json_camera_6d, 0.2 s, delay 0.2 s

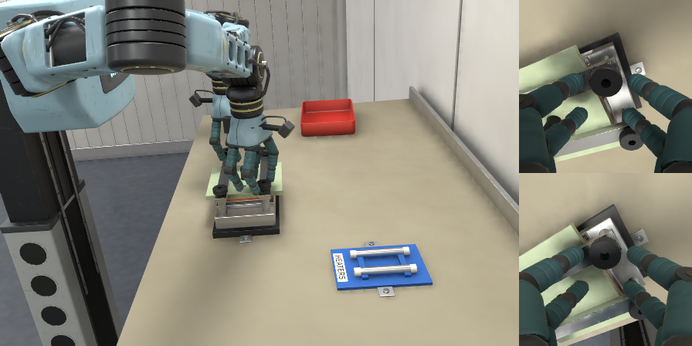R -9 13 982, 9 90 43, -51 41 -76, 37, tips 19 -27 131, 19 27 131, -19 25 131, -19 -25 131. L -54 -50 1130, 10 90 42, 39 -42 82, 38, tips 18 27 131, 19 -27 131, -19 -25 131, -19 25 130. Base. Camera 530, -9 -90 -42
{"right": {"position": [-0.009, 0.013, 0.982], "rotation": [0.855, 0.147, -0.497, -0.510, 0.412, -0.755], "gripper": 0.037, "thumb": [0.019, -0.027, 0.131], "index": [0.019, 0.027, 0.131], "middle": [-0.019, 0.025, 0.131], "ring": [-0.019, -0.025, 0.131]}, "left": {"position": [-0.054, -0.050, 1.130], "rotation": [-0.915, -0.082, 0.394, 0.390, -0.420, 0.819], "gripper": 0.038, "thumb": [0.018, 0.027, 0.131], "index": [0.019, -0.027, 0.131], "middle": [-0.019, -0.025, 0.131], "ring": [-0.019, 0.025, 0.130]}, "base": [0.000, 0.000, 0.000]}

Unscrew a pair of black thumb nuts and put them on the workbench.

{"right": {"position": [0.004, 0.009, 0.990], "rotation": [0.167, 0.408, -0.898, -0.981, 0.157, -0.112], "gripper": 0.037, "thumb": [0.019, -0.026, 0.131], "index": [0.019, 0.026, 0.131], "middle": [-0.019, 0.026, 0.131], "ring": [-0.019, -0.026, 0.131]}, "left": {"position": [-0.066, -0.045, 1.121], "rotation": [-0.298, -0.375, 0.878, 0.950, -0.204, 0.236], "gripper": 0.038, "thumb": [0.018, 0.027, 0.131], "index": [0.019, -0.027, 0.131], "middle": [-0.019, -0.026, 0.131], "ring": [-0.019, 0.026, 0.131]}, "base": [0.000, 0.000, 0.000]}
